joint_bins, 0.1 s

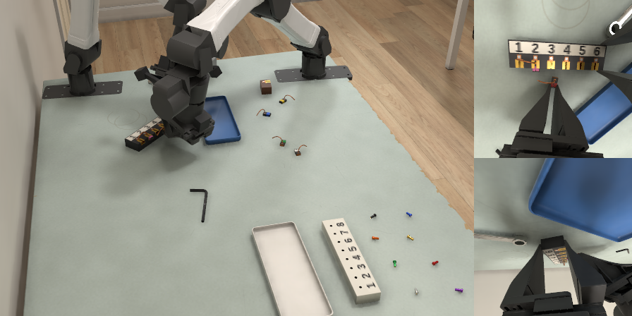R joints 64 14 113 62 122 108, 235 -65 22, 42 -36 -83, 66 75 1, 39. L joints 43 51 57 75 73 83, 334 -80 27, -23 -18 -96, -64 77 1, 9. Camera 1439 -38 731, -81 8 -58, 11 99 -2

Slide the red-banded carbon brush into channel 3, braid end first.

128 128 128 128 128 128 120 128 128 128 126 128 130 14
